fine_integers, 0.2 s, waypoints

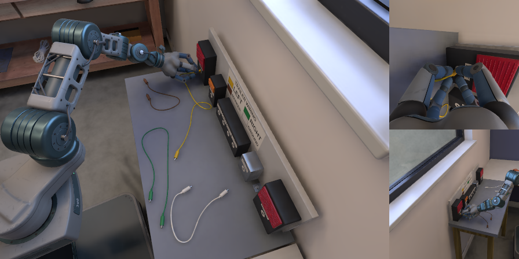R 720 390 854, 83 -12 -54, 28 -76 59, 16, tips 0 -17 157, 18 0 158, 0 18 158, -19 0 158. Base. Camera 410 -312 1556, 23 49 -84, 91 -41 0
72027,38966,85431,23159,7644,11848,1595,0,-1687,15738,1813,0,15788,0,1809,15776,-1868,0,15774,0,0,0

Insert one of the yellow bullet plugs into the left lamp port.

72117,38935,85412,23158,7645,11845,712,0,-1187,15538,1013,0,15388,0,1109,15376,-1168,0,15374,8,0,-2
